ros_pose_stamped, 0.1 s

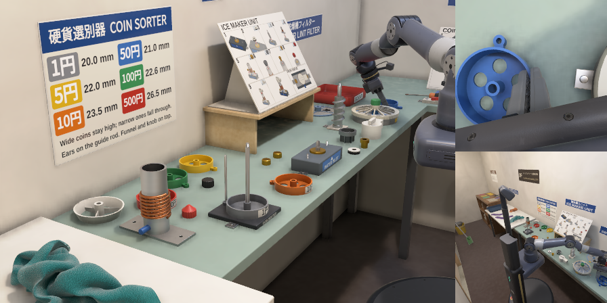R 370 -557 22, -48 -12 -87, -25 97 0, 3. Base. Camera 2 1655 586, 41 -85 -33, -90 -43 -1
pose: {position: {x: 0.3696, y: -0.5570, z: 0.0221}, orientation: {x: 0.122, y: -0.960, z: 0.030, w: 0.251}}
gripper: {position: 0.0028}
base: {forward: 0.0000, left: 0.0000, turn_left: 0.000}

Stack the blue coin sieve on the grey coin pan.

pose: {position: {x: 0.3701, y: -0.5564, z: 0.0292}, orientation: {x: 0.122, y: -0.960, z: 0.031, w: 0.251}}
gripper: {position: 0.0004}
base: {forward: 0.0000, left: 0.0002, turn_left: 0.000}
